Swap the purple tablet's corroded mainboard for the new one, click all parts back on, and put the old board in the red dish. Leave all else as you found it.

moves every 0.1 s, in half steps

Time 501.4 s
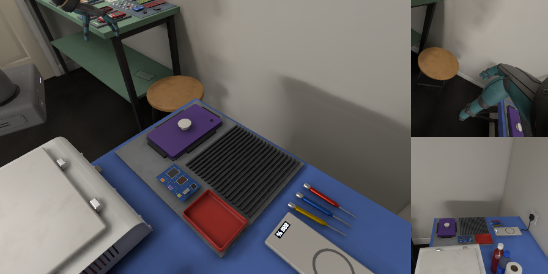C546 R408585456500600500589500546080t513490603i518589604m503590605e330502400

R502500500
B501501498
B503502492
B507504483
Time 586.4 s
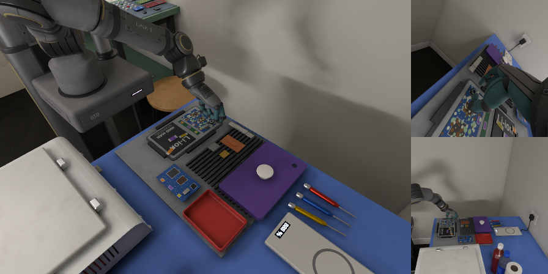C546 R500618383500600500571500430014t514519591i514556592m506536562e421530367

R496504500t500500499i500499500
Rt500503499i501496499m500500499
Rt500501500i500499500m500501500
Rt500503500i500498499
R500504498t500500501i500501500
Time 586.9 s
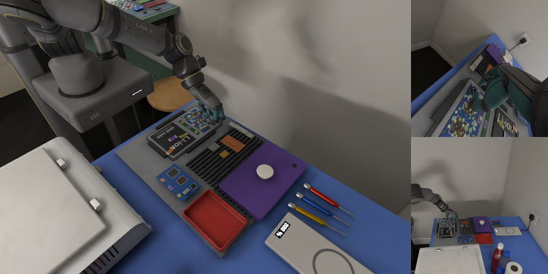C546 R499619384500600500571500430010t514522590i515554591m506537562e421530367

R500510498500498500500t501501500i500502500
R500516498
R500518498t500501500
R498516498
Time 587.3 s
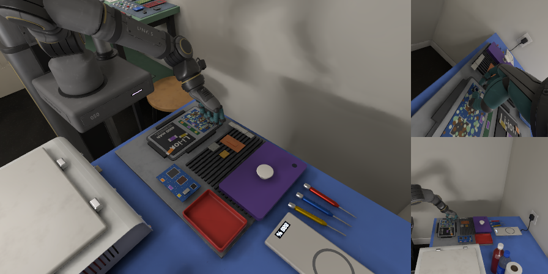C546 R499621383500600500572500430010t515523590i515556591m506537562e421531367

hold
hold
R500500500
Rt500503500i500498500
Rt500505500i500495500
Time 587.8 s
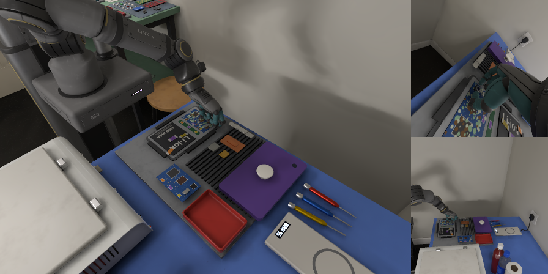C546 R499622383500600500572500430010t514524591i515556591m506537562e422532367

hold
Ri500498500
Rt501500499i501497499
Rt501501498i501496498m500500499
Rm500500498
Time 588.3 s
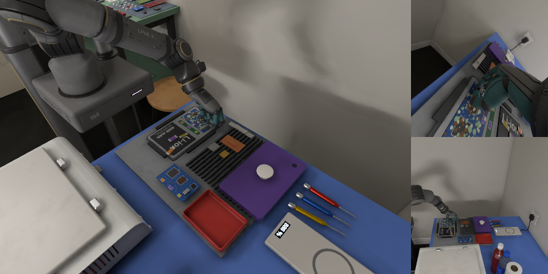C546 R499622383500600500572500430006t515527590i515553591m506537562e422532367

Rt500502499
Rt500502500i500498500
Rt500502500m500500499
Ri500498500
Rt500503499i500497499
hold
Rt500504499
Ri501496499
Rt501505498m500500499
Rt501506498i501495498
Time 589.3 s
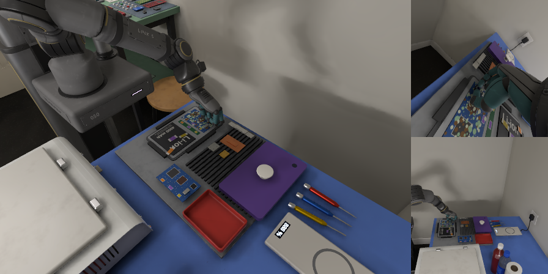C546 R499622383500600500572500430003t515528590i516549591m506537559e422532367

hold
Rt501508497i501493497m500500499
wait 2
Rt501509496i502492496m500500499
Rt501510495i502491495
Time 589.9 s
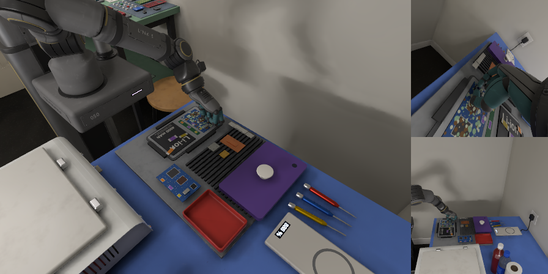C546 R499622383500600500572500430003t515528590i516549591m506537558e422532367

hold
Rt500511494i500490494m500500499
Rt500512494i500489494
hold
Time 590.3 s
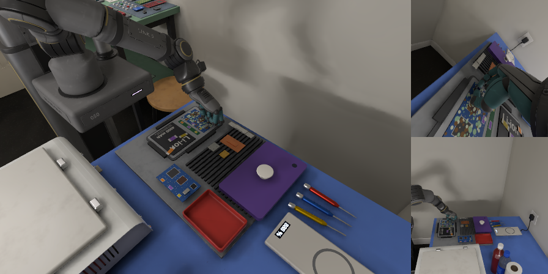C546 R499622383500600500572500430003t514528590i515549591m506537557e422532367

Rt502513493m500500499
Rt502514493i502488493
hold
Rt502515492i502487492m500500499
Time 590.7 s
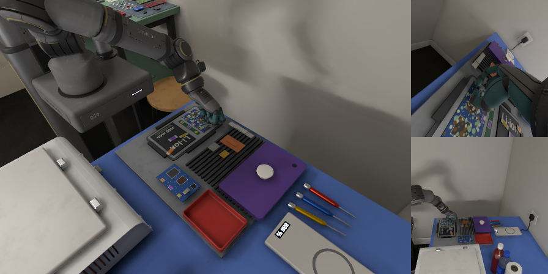C546 R499622383500600500571500430002t516528590i520549592m506537556e422532367

hold
Rt501516491i499486491m500500499
hold
Rt503517490i503485490m500500499
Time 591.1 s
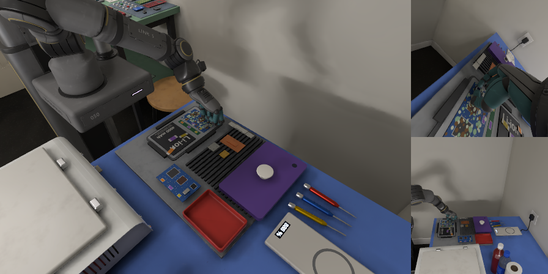C546 R500622384500600500572500430003t514528591i515549592m506537555e422532367

hold
Rt503518489i503484489m500500499
hold
Rt503519488i503483488
R500498498
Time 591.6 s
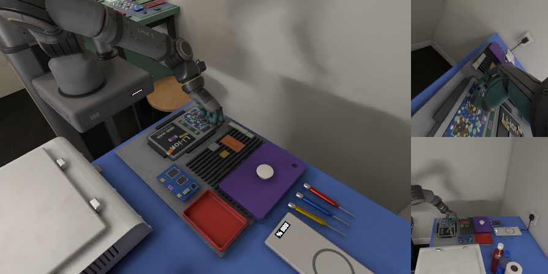C546 R499622383500600500572500430002t515528590i516549592m506537554e422532367

R500492498t503520487i503482487m500501499
R498486498
R498476498
R498476500
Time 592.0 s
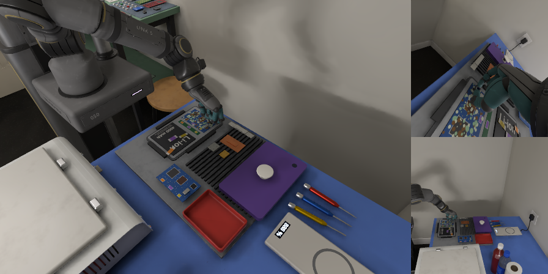C546 R499619383500600500572500430003t514528591i516549592m506538553e421531367

hold
hold
hold
hold
R489492487
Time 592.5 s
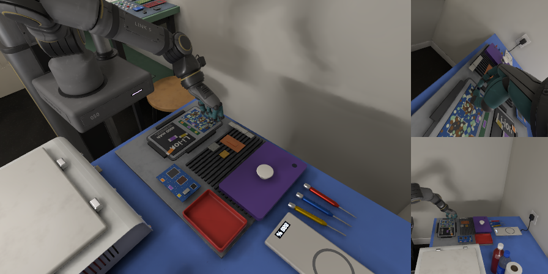C546 R499618383500600500572500430003t514528591i516549592m506538553e420529368

R473488473t503517490i503485490m500500499
R447488449t503514492i502487492
R426492428t503512493i502489493e408476493
R411498415t502511494i502491495e394476496
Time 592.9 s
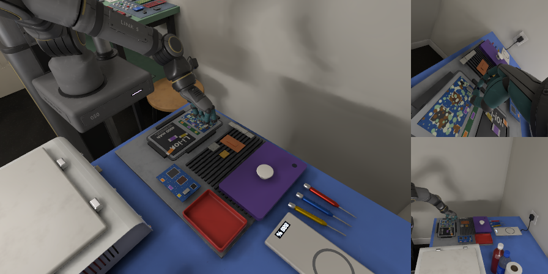C546 R492616377500600500572500430003t515528591i516549592m506538552e411526367

R403500409t502510495e390478504
R401500408500498500500t501509496i500492496
R401500408t501508496
R403502411i500493496
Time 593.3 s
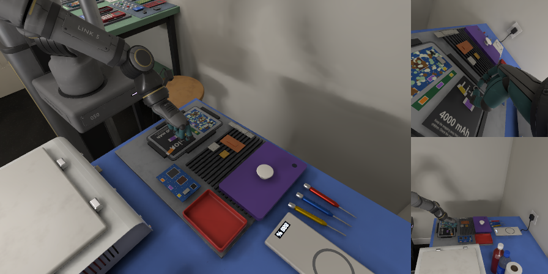C546 R476616362500600500572500431003t516528591i515549592m506538552e393522369

R409504415t501508496i501494496
R428518432
R450530453
R475536475t500507496i501494497
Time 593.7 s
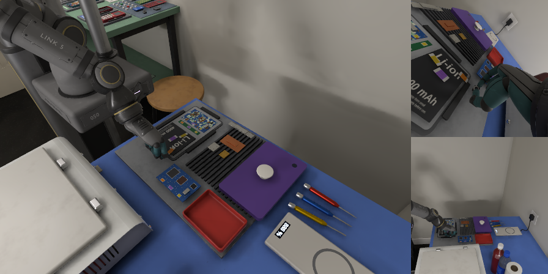C546 R464619350500600500573500431003t516528591i515549591m506538552e382522371

R491532489t500505497i501495498
R498520496t500502499i500498499
Rt500499500i500501500
Rt500498500
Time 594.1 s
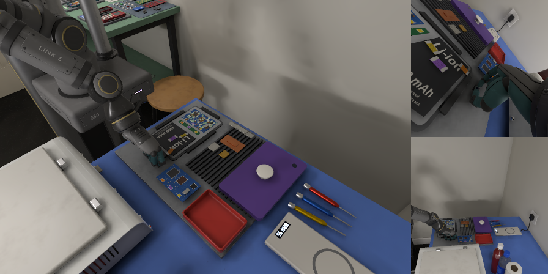C546 R462623348500600500572500431003t516528591i515549591m506538552e381525368

Rt500497500i500503500
R500500500t500497500i500503500
Rt499496500i499505500m500499504
Ri499504500m500498506
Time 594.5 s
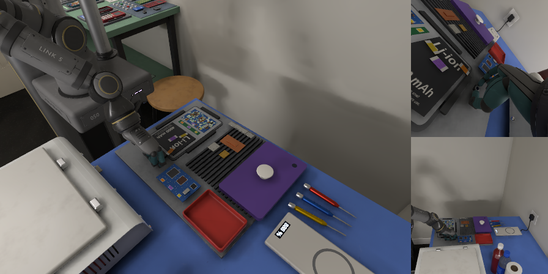C546 R462623348500600500572500431008t516525591i515552591m506538553e381526368

Rt499498500m499499507
Rm499500506
Ri500501500
Rm500500503
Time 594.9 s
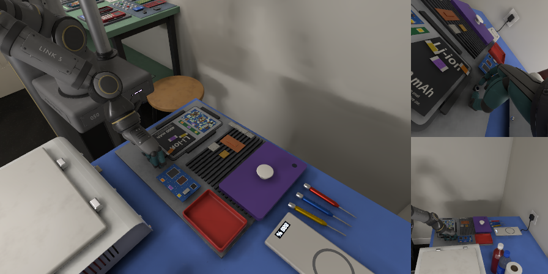C546 R462623348500600500572500431011t515523591i514556592m505537561e381526368

hold
hold
R502478500
R508460504t500503500i500497500
R531454528500498500500t500502499i500498499
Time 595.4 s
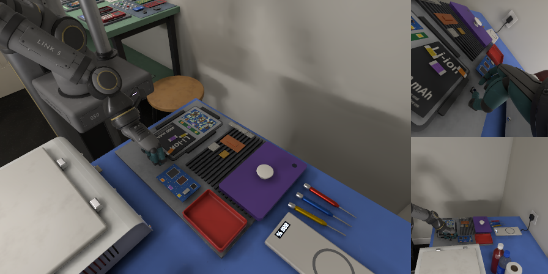C546 R463619349500600500572500431009t515524591i514555592m505536562e382523371

R557464553500496498500t500504499i500496499m500500498
R582478577500494500500t500501500i500499500m500500501
R595490587500494500500t500501500i500498500m500501500
R603496594502494500500i500499501m500500501
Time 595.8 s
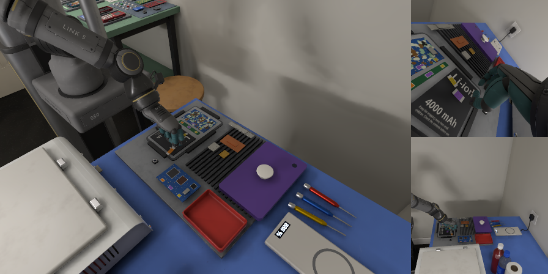C546 R476616361500600500574500433006t515526590i515553591m505537562e390521371

R605498596502494500500i500499500
R601498594500494500500t500502499i500496499m500500499
R591500587500494498500t500499500i500499499m500500501
R568508566t500500501i500501500
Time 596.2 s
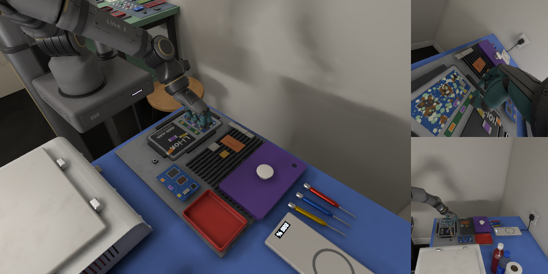C546 R492616376500600500576500436005t515526590i515551591m505536562e407524368

R544516540500496498500t500500501i500502501m500500501
R521514519500498500500
hold
R502502502
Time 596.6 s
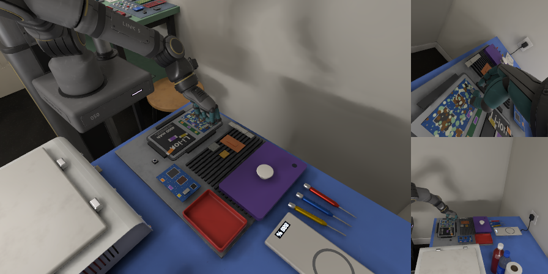C546 R496618380500600500577500436006t515526591i515553592m505536563e414527368

hold
hold
R500510498
R500520500
R500526500
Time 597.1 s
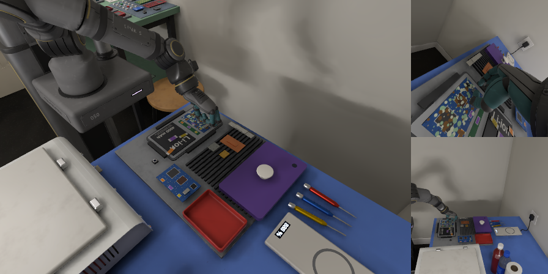C546 R496620380500600500577500436006t515526591i515553592m505536563e415528367

R500522500
R498514498
hold
hold
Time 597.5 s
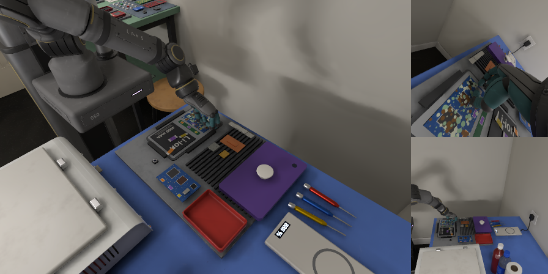C546 R496622380500600500577500437006t515526591i515553592m505536563e416529366

hold
Rt500505500i500495500
hold
Ri500495500
R500502500t500498500i501495500
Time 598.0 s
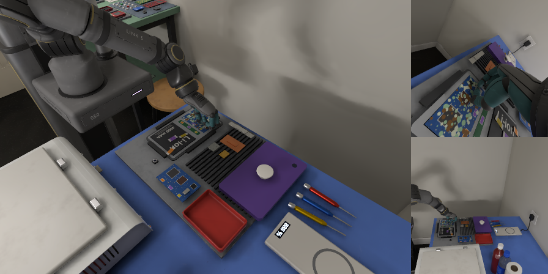C546 R496622380500600500577500436000t515529591i515548592m505536563e416529366

Rt500499499i500499499
Rt501510494i502490494m500500498
R500504498t503521486i504483486m500500497
Rt505526481i506478481
R500502498m500500497
Rt504527480i506477480m500500497
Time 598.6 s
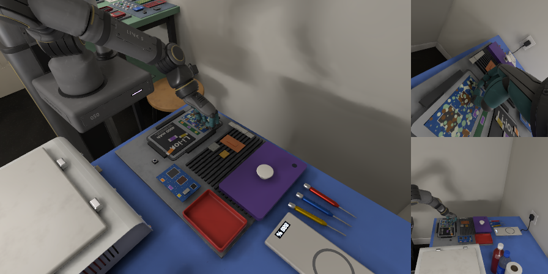C546 R496622380500600500577500437000t515530590i516547591m505537560e417530366

hold
Rm500500497
hold
hold
R500494498t504523482i505478482m500500498
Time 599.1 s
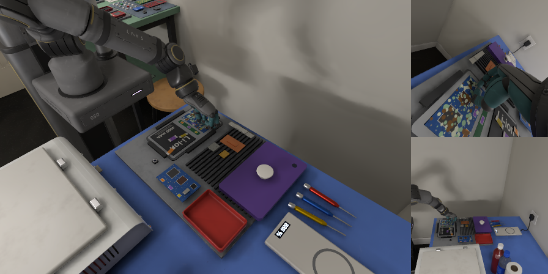C546 R496622380500600500577500436000t515530591i516547592m505537556e417529366

R500488498t504521485i505480485m500500498
R500476498t503520486i504481486
R500466500t503519487i504483487m500501498
R500464500i504483488
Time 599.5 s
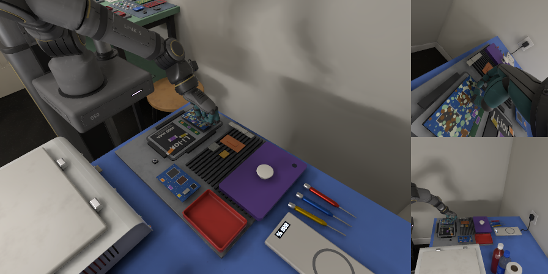C546 R496618380500600500577500436000t515530591i516547592m505537553e415527367

R500466500500498500500t502518488i503484488
R500476500
Ri503485489
Rt503517488
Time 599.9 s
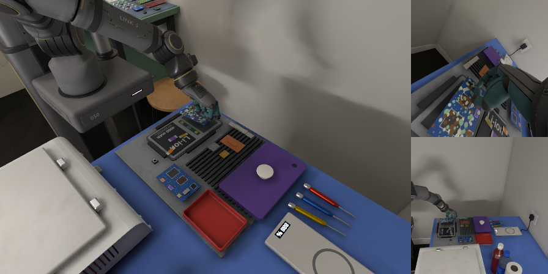C546 R496615380500600500578500437000t514530591i516547592m505538553e413525369

Rt503517489
hold
hold
R499500478500502500500
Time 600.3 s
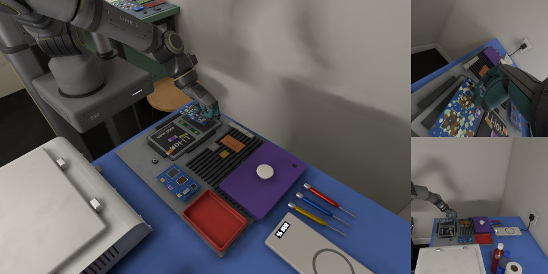C546 R496615380500600500578500437000t514530591i516547592m505538553e413525369

R501500454500504500500
R502500424500506500500
R501498404500508500500
R502498390500510500500e477516481
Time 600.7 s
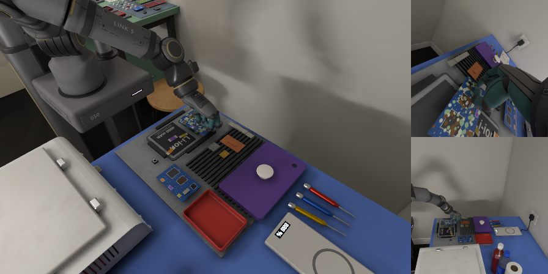C546 R497615368500600500576500434000t514530591i516547592m505538553e411526368

R502498384500510500500e479520479
R502500382500510500500e483524477
R500500382500510500500e487524479
R500504394500510500500e493526482
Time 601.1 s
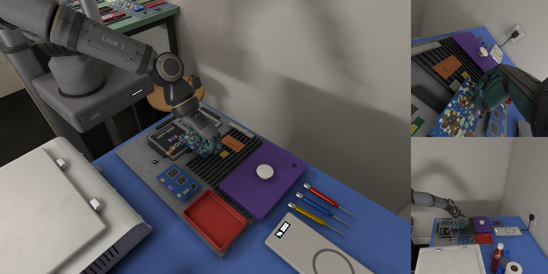C546 R497615349500600501572500430000t514530591i516547592m505538553e408529364

R501508410498508500500e499526482
R501518440
R500528468
R501532488
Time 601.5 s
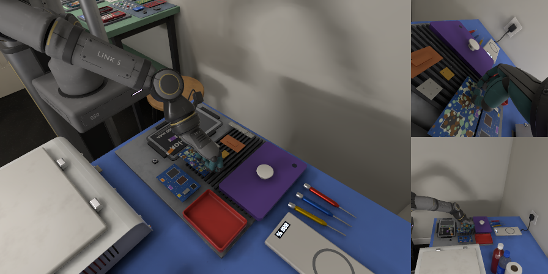C546 R497618339500600500570500428000t514530591i516547592m505538553e408533361

R500528496t503513493i502489493
R500518498500500500500t501505498i501496498
R500508500t500499500i500501500
hold
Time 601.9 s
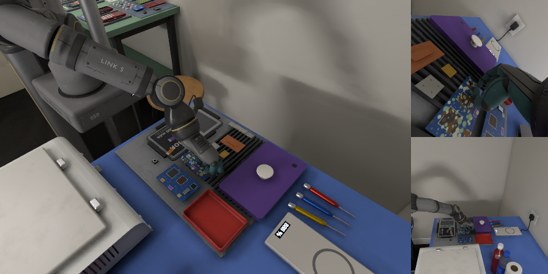C546 R497621339500600500570500428001t515529591i516547592m505538553e409535360

Rt500498500i500502500
Rt500497500i500503500
Rt500494500i500507500m500500501
Ri499506500m500499505
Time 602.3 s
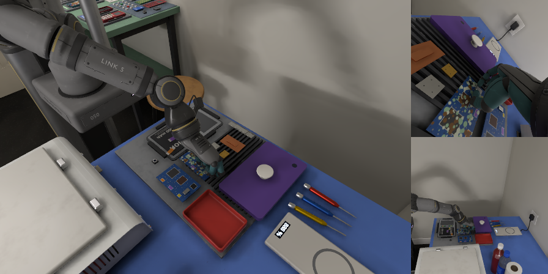C546 R497621339500600500570500428007t515525591i516552592m505538553e409535360

Rt500497500m500498506
Ri499503500m500499506
Ri499501500m500500505
Rm500501504
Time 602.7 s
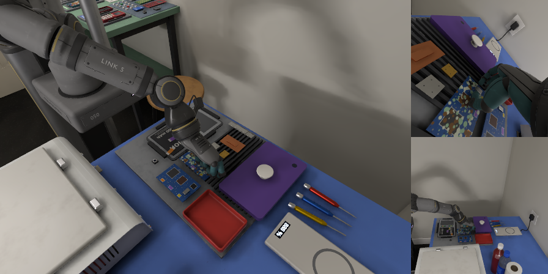C546 R497621339500600500570500428010t515524591i515555592m505536560e409535360

hold
hold
R498482498
R494468492500498500500t500503500i500497500
R476466471500494500500t500504498i501496498
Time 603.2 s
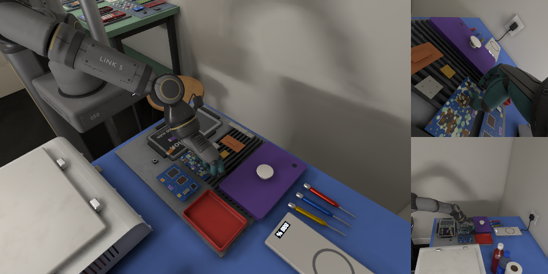C546 R497619338500600500570500428009t515524591i514555592m505537562e408534361

R455474449500488500500t500502500i500498500
R441486435500484500500t500504498i501496498e438500495
R440494433500484500500t501509496i502491496m500500497
R453502445500486500500t500499500i500499500m500500501
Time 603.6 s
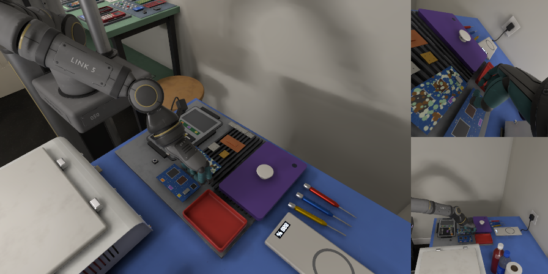C546 R489616329500600500575500434002t515529589i516550590m505537562e400533361

R470508462t500504499i500495499m500500499
R485508481t499495503i498505503m500500502
Ri499504502
hold
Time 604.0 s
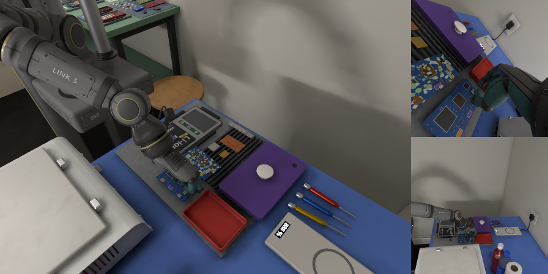C546 R485617325500600500577500437002t514528590i515550591m505537562e396534360

hold
hold
R507506514
R515512527502500498500
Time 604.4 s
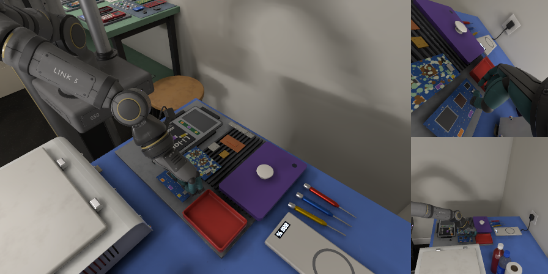C546 R486617326500600500577500437005t514527591i515552592m505537562e397534360

R517518527
R513518515
R510510505
R504498496
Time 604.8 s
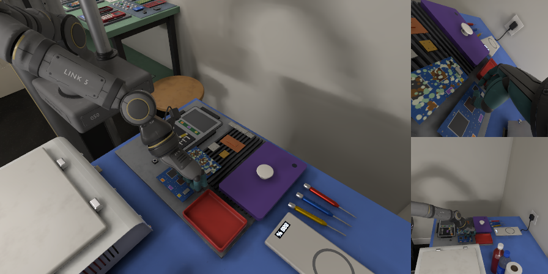C546 R488620329501600501577500437005t514527591i515552592m505537562e399535359

R491494485
R481496477
R481506477
R487512485
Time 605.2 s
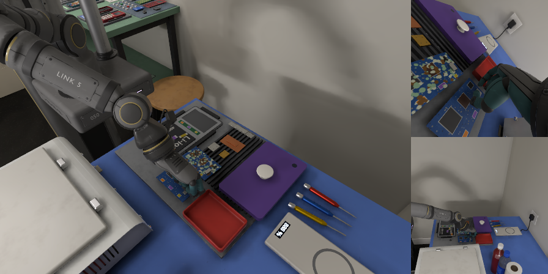C546 R486620325501600501577500437005t514527591i515552592m505537562e397535359

R494512494
hold
hold
hold
Rt501507500i501495500
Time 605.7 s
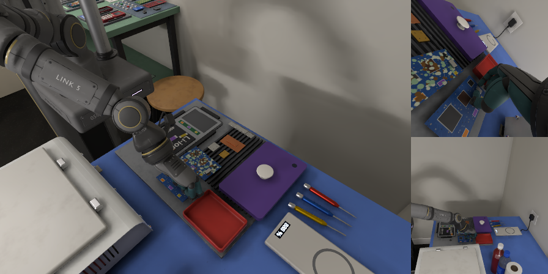C546 R485621325501600501577500437005t514527591i515552592m505537562e397535359

hold
Rt500506500
Rt500499499i500500499
R500502500t501509494i502490494m500500499
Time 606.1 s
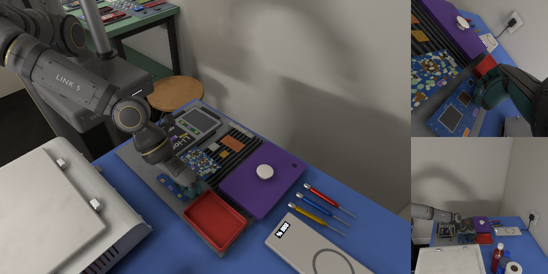C546 R485621325501600501577500437000t515530591i516549592m505537562e397535359

R500504498t503519486i504481486m500500497
R500504500t504525480i505477480
R500504500m500500497
Rt505526480i505476480m500500497
hold
